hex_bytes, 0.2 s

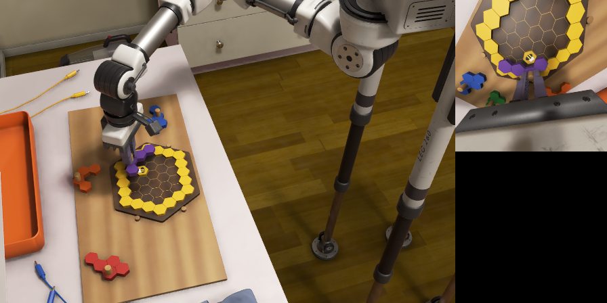R -224 947 843, -1 100 0, -30 0 -95, 12. Base. Camera 1766, 0 74 67, 100 0 0

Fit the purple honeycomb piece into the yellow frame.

8047F982D800800800FFF800800800
